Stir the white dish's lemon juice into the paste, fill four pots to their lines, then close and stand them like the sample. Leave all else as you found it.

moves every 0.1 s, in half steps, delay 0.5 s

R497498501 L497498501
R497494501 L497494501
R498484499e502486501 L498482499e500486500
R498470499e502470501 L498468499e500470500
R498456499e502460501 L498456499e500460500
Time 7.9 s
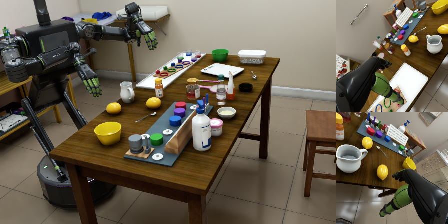C527 R394666647500600500566499424096t515488623i521606624m504606625r487607622l472604602e323621611 L457638729501600500434501575096t515512623i521394624m504394625r487393622l472396602e428639803

R497448501e502454501 L496448500e503452499
R497450501e502454501 L496448500e503454499
R497458501e502460501 L497456501e500460500
R497460501e502462501 L498460499e500464500
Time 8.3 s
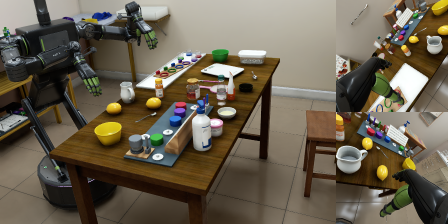C527 R394664647500600500566500424096t515488623i521606624m504606625r487607622l472604602e323620611 L457636729501600500434501575096t515512623i521394624m504394625r487393622l472396602e428638803

R497462501e502464501 L498462499e498466499
R498458499e502460501 L497458501e498462499
R498454499e502456501 L496454500e499458502
R497454501e502456501 L496454500e500458500
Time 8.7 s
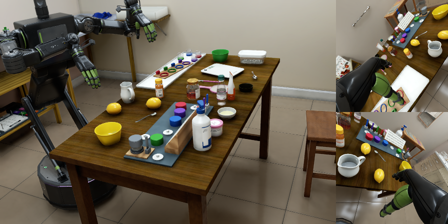C527 R394655647500600500566499424096t515488623i521606624m504606625r487607622l472604602e323611611 L457626729501600500434501575096t515512623i521394624m504394625r487393622l472396602e428628803

R496458500e502458501 L497456501e500462500
R497460501e502462501 L497458501e500464500
R497466501e502466501 L497464501e497468501
R497474501e502470501 L496474500e493476500
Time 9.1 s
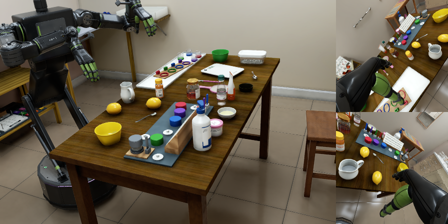C527 R394645647500600500566500424096t515488623i521606624m504606625r487607622l472604602e323603611 L457617729501600500434501575096t515512623i521394624m504394625r487393622l472396602e428619803

hold
hold
hold
hold
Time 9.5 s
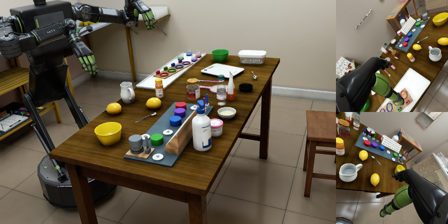C527 R394637647500600500566500424096t515488623i521606624m504606625r487607622l472604602e323593611 L457609729501600500434501575096t515512623i521394624m504394625r487393622l472396602e428610803

hold
B501501499
B505505493
B514513483
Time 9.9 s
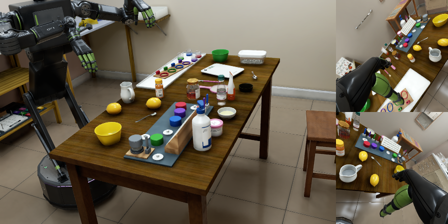C527 R394635646500600500565500424096t515488623i521606624m504606625r487607622l472604602e323590611 L457607728501600500434501575096t515512623i521394624m504394625r487393622l472396602e427607803

B524523471
B533531462
B539537454
L508502498 B544541448
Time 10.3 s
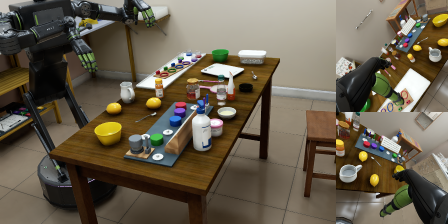C527 R394634646500600500565499424096t515488623i521606624m504606625r487607622l472604602e323590611 L457606728501600500434501575096t515512623i521394624m504394625r487393622l472396602e428607803

B547543445
B547542445
B546541446
B542538450
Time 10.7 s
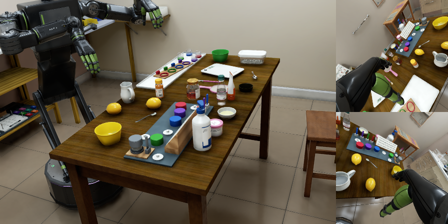C527 R401634639501600499558499419096t515488623i521606624m504606625r487607622l472604602e326590610 L472606714501600499441501581096t515512623i521394624m504394625r487393622l472396602e446607793

B535532458
B527525467
B518517478
B509509489
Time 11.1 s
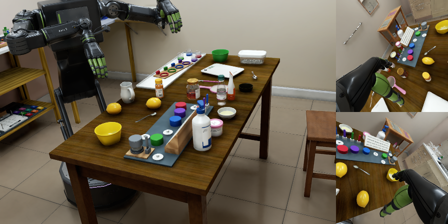C527 R413634623500600499544499410096t515488623i521606624m504606625r487607622l472604602e334590607 L496606686500600499455501590096t515512623i521394624m504394625r487393622l472396602e481607769

hold
hold
hold
hold
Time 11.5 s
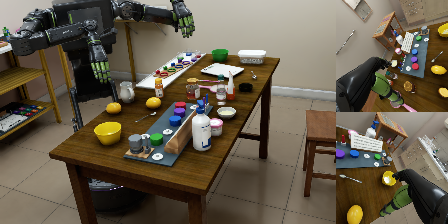C527 R420635610500600500533500406096t515488623i521606624m504606625r487607622l472604602e339590604 L509607663500600500466500594096t515512623i521394624m504394625r487393622l472396602e507607745

hold
hold
hold
hold
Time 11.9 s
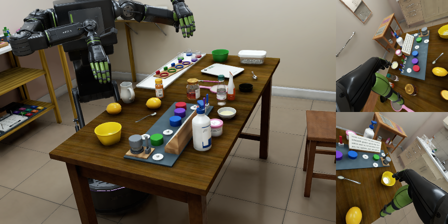C527 R419634610500600499532499405096t515488623i521606624m504606625r487607622l472604602e340590603 L509606661501600499467501595096t515512623i521394624m504394625r487393622l472396602e510607741

hold
R489500482502504489500 L512510495498488503500t500499501i500502501m500502500r500502500l500501501
R482504459506508478500 L531526486496476507500t500493502i500503501
R472510433509512464500 L551544476493462512500t500498501i500502501
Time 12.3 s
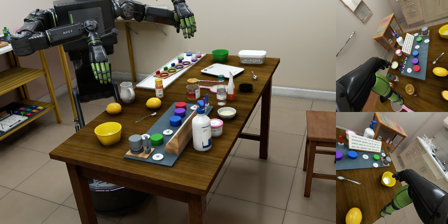C527 R420635609500600500532500405096t515488623i521606624m504606625r487607622l472604602e341590603 L510606661500600499467501594096t515512623i521394624m504394625r487393622l472396602e510607741

R462512413511514453500 L565556468489450515500t500501500i500499500
R455516398511518444500 L576568461487442515500i500499500
R451518393512520440500e378542543 L579572456487440515500
R444522398512520440500e390536550 L576576449485444514500
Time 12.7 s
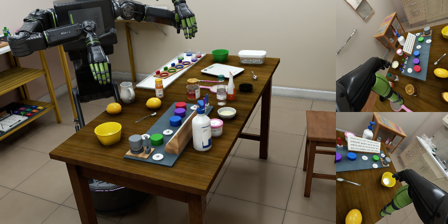C527 R419635607505600501530499405096t515488623i521606624m504606625r487607622l472604602e338590603 L512608660499600498462501592096t515511623i521395625m504395625r487394622l472396603e510608741

R434522406508520442500 L570578443484448512500
R420528426506518446500 L562580437484450507500
R411530451503516451500 L554578430485454505500
R405532484502516457500 L547576423486460504500
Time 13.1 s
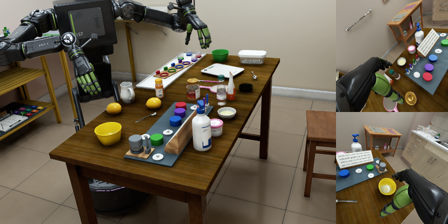C527 R413638587540592506519498402096t515488623i521606624m504606625r487607622l472604602e315599607 L526621652489599488431501572096t515510624i521396625m504396625r487395622l472397603e508613741

R407530513501514462500 L537574420487466502500
R422524536501508470500e437520577 L526562427488474500500
R439518546500506479500e451516569 L516548440491482499500
R450514550499506481500e462524570 L515542446494486499500
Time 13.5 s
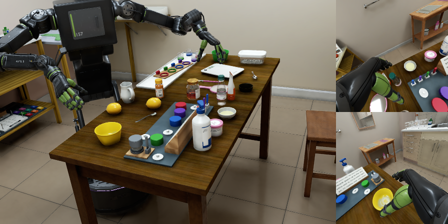C527 R399643569573568504505499400096t515488623i521606624m504606625r487607622l472604602e294607619 L541638639488596473409500541096t515511624i521397625m504396625r487395622l472397603e508616735

R456514553500506484500 L511542449496486500500
R458514557501504487500 L508542449496488500500
R459512559499504486500 L507542451496490500500
R457512563499504486500 L506542457496492500500
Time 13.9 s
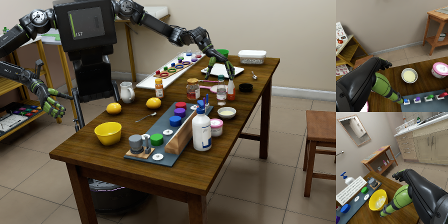C527 R382648572588548498497500400096t515488623i521606624m504606625r487607622l472604602e278612635 L549653622492593463402500520096t515511624i521397625m504396625r487395622l472397603e505626718

R455512566500504488500 L504542465497494498500
R455512569500506488500 L503544471498494499500
R461510559500504488500 L503538483
R469508545499504490500 L501526494
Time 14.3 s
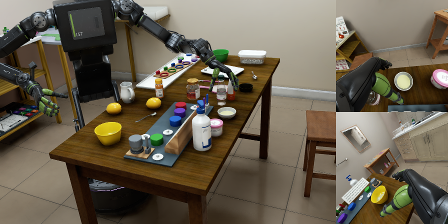C527 R373650583592538494494500400096t515488623i521606624m504606625r487607622l472604602e270617651 L552663611495592460401499511096t515511624i521397625m504396625r487395622l472397603e500631705

R482504527 L500514500
R493502512
R498500503 L499500502
R499500502
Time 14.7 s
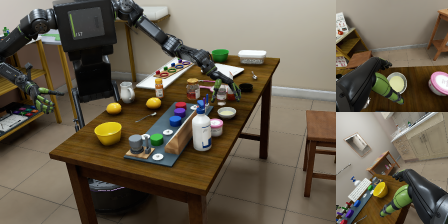C527 R364653597595529491490500400096t515488623i521606624m504606625r487607622l472604602e267623673 L553673603497591458400499507096t515511624i521397625m504396625r487395622l472397603e495633695

L499498502
hold
hold
hold
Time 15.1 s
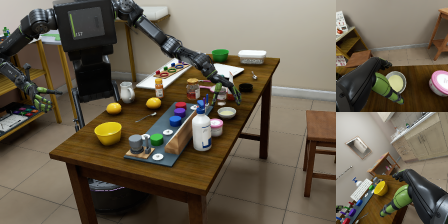C527 R361653602596526490489500401096t515488623i521606624m504606625r487607622l472604602e267625685 L553676603497591458400500506096t515511624i521397625m504396625r487395622l472397603e494633693

R499498502 L499496502
L500494504
R498498503
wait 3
L500508500
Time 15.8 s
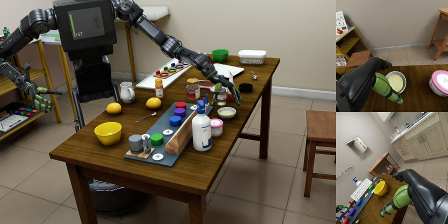C527 R361653602596526490489500401096t515488623i521606624m504606625r487607622l472604602e267625685 L553676603497591458400500506096t515511624i521397625m504396625r487395622l472397603e494633694

L502518501
L502524501
L503528502
L502528501
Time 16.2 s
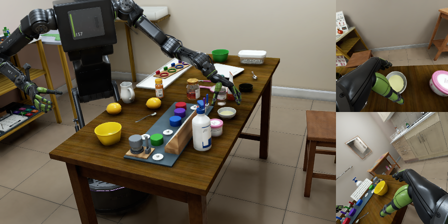C527 R361653602596526490489500401096t515488623i521606624m504606625r487607622l472604602e267625685 L553676603497591458400500506096t515511624i521397625m504396625r487395622l472397603e494633694

L499526502
L497522501
L499518502
hold
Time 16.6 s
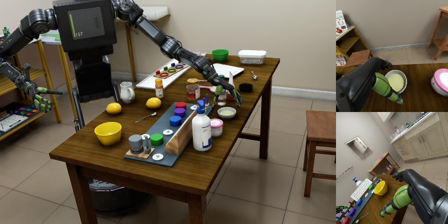C527 R361653602596526490489500401096t515488623i521606624m504606625r487607622l472604602e267625685 L554680603497591458400500506096t515511624i521397625m504396625r487395622l472397603e494634693

L499500502
L499498502
hold
Lt500496501i500504500m500505500r500505500l500502501
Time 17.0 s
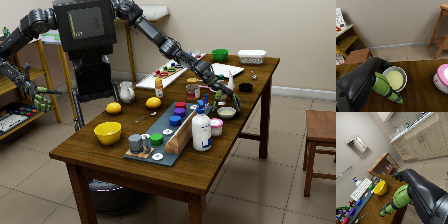C527 R361653602596526490489500401096t515488623i521606624m504606625r487607622l472604602e267625685 L554686603497591458400499507096t515511624i521397625m504396625r487395622l472397603e492635692

Li500504500
Lt500494501i500502500m500505500r500505500
Lt500495500i500494498m500505500r500505500
Lt500496500m500505500r500505500
Lt500502500m500505500r500505500
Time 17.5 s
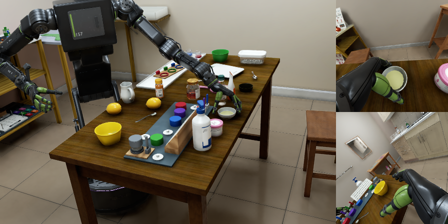C527 R361653602596526490489500401096t515488623i521606624m504606625r487607622l472604602e267625685 L554687603497591458400500506096t515511624i521397625m504396625r487395622l472397603e492635691

Lm500505500r500505500l500497498
Lm500505500r500505500
Lm499500500r500499500
Lt500486502i500502501m500502500r500498500l500499500
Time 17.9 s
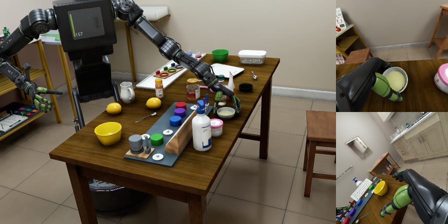C527 R361653602596526490489500401096t515488623i521606624m504606625r487607622l472604602e267625685 L554687603497591458400500506087t515505625i521404627m504402625r488402622l472399604e492635691

Lt501471502i500510502m500506500l500500501
Lt501461499i500516502m501510499
Lt501468499m501514499l500501501
Lt500470498i499516502m501517498r500501500
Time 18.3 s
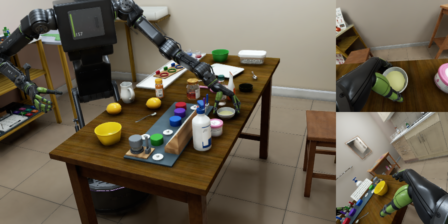C527 R361653602596526490489500401096t515488623i521606624m504606625r487607622l472604602e267625685 L554687603497591458400500506087t515507625i521401626m504408625r488409621l472396602e492635691

hold
Ll500502501
Ll500502501
Ll500502501
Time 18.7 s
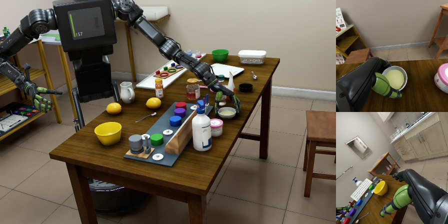C527 R360653602596526490489500401096t515488623i521606624m504606625r487607622l472604602e267625685 L554687603497591458400500506077t516496626i521404627m504405625r488407622l472396603e492635691

Ll500503501
hold
Ll500503501
Ll500502501
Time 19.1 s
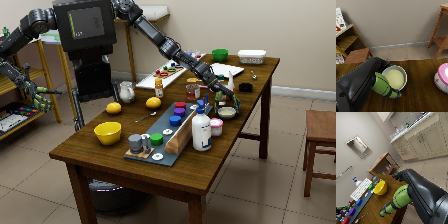C527 R361653602596526490489500401096t515488623i521606624m504606625r487607622l472604602e267625685 L554687603497591458400500506076t516496626i521404627m504406625r488407621l472399604e492635691

L499496502
L500492500
L500486500
L499480502
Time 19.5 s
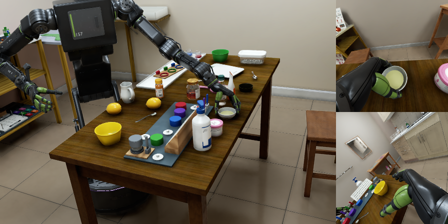C527 R361653602596526490489500401096t515488623i521606624m504606625r487607622l472604602e267625685 L554687603497591458400500506076t515496626i521404627m504406625r488407621l473406607e492635691

L499476502
L499468502498504499500
L497460501500508500500
L495450501500512500500
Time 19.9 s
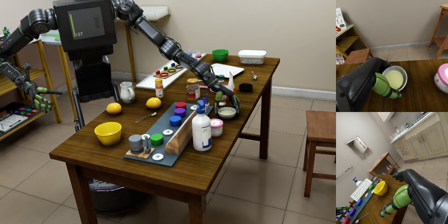C527 R361653602596526490489500401096t515488623i521606624m504606625r487607622l472604602e267625685 L554686603497591458400500506076t515496626i521404627m504406625r488407622l473408608e492635691

L492442502500516500500
L487440502500520500500i499516502m500514500
L479440500499526502500e524482526
L469440498499530502500e525480528
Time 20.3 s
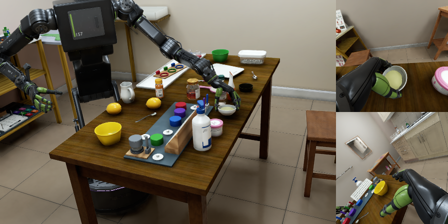C527 R361653602596526490489500401096t515488623i521606624m504606625r487607622l472604602e267625685 L554681603497591458400500508075t515496626i521404627m504408625r488407622l473407608e493634693

L460444498500534500500
L448450498500536500500
R499498502 L439458494499538502500
L430468494499536502500
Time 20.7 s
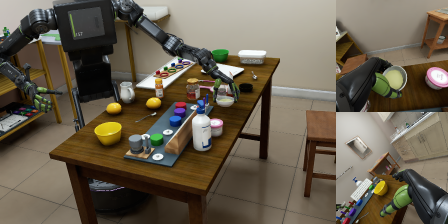C527 R361653602596526490489500401096t515488623i521606624m504606625r487607622l472604602e267625685 L552670603491591459402500521075t515496626i521404627m504408625r488407622l473407608e496632697

L422476492500536500500
L415484490500536500500
L413488491499536502500
L411490490499536502500
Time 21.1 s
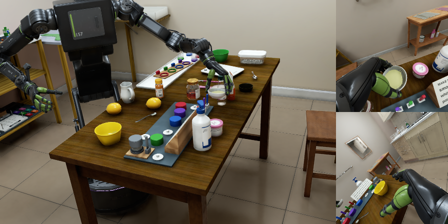C527 R361653602596526490489500401096t515488623i521606624m504606625r487607622l472604602e267625685 L542659603481591463411500545075t515496626i521404627m503408625r488407622l473407608e501629702

L409488489499534502500
L410488487499534502500
L410490487500534500500
L411490486500534500500
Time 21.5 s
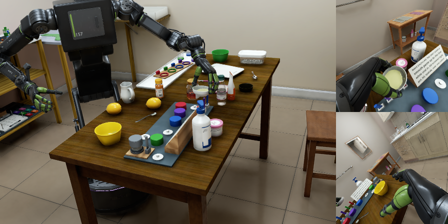C527 R361653602596526490489500401096t515488623i521606624m504606625r487607622l472604602e267625685 L527655601473591468424500565075t515496626i521404627m503408625r488407622l473407608e502629705

L411490483499534502500
L411490478499532502500
L412490477500532500500
L414488473500530500500
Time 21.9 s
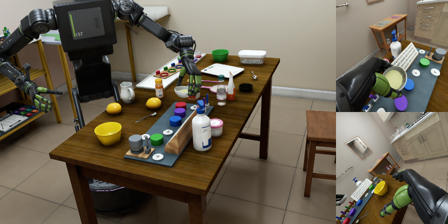C527 R361653602596526490489500401096t515488623i521606624m504606625r487607622l472604602e267625685 L507653599465591476443500582075t515496626i521404627m503408625r488407622l473407608e500630704

L413492470500530500500
L418496466499528502500
L419502465499526502500
L422508464500526500500
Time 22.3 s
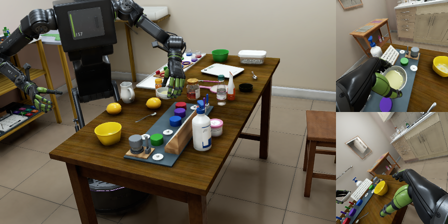C527 R361653602596526490489500401096t515488623i521606624m504606625r487607622l472604602e267625685 L485652594460591487468500595075t515496626i521404627m503408625r488407622l473407608e498631698

L423512462500526500500
L424518460498524499500
L426524460497524501500
L433528461499522502500
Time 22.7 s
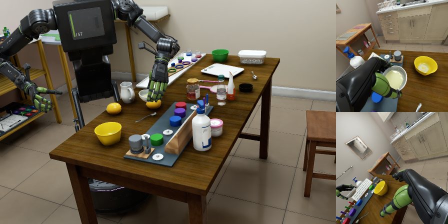C527 R360653602596526490489500401096t515488623i521606624m504606625r487607622l472604602e267625685 L467651588458590496489500599075t515496626i521404627m503408625r488407622l473407608e492632687

L434530462500520500500
L441530466498518499500
L453528470498516499500
L461522475500514500500
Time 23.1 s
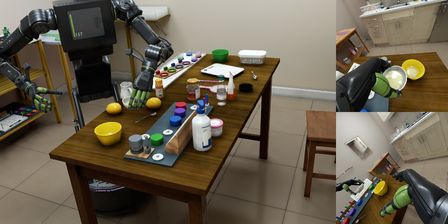C527 R360653602596526490489500401096t515488623i521606624m504606625r487607622l472604602e267625685 L450655579458591504508500600075t515496626i521404627m503408625r488407622l473407608e484632675

L467518481499512502500
L476512486497508501500
L483508490498506499500
Lt499472498i499517502m501514499
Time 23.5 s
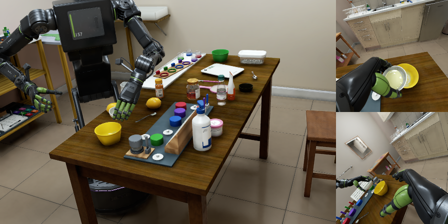C527 R360653602596526490489500401096t515488623i521606624m504606625r487607622l472604602e267625685 L437662571459591510524500597075t515496626i521404627m503408625r488407622l473407608e473630664

L498498499
L501498503
hold
hold
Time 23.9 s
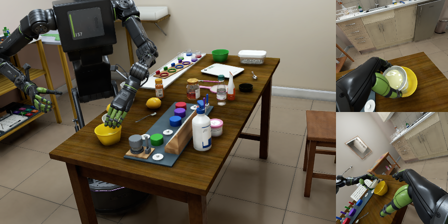C527 R360653602596526490489500401096t515488623i521606624m504606625r487607622l472604602e267625685 L430666567460591513531500595075t515496626i521404627m503408625r488407622l473407608e466627658

hold
hold
hold
hold
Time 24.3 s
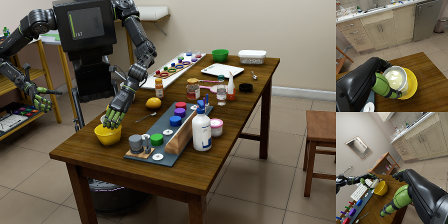C527 R360653602596526490489500401096t515488623i521606624m504606625r487607622l472604602e267625685 L429667566460591514532500595075t514496626i521404627m504408625r488407622l473407608e464626657

hold
Lt501471499i499516502m501513499
hold
hold
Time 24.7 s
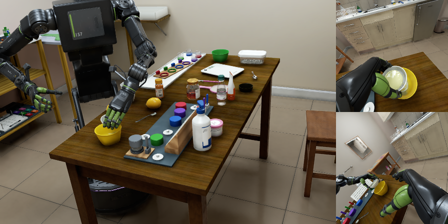C527 R360653602596526490489500401096t515488623i521606624m504606625r487607622l472604602e267625685 L429667566460591514532500595075t514496626i521404627m504408625r488407622l473407608e464626657

hold
hold
hold
hold
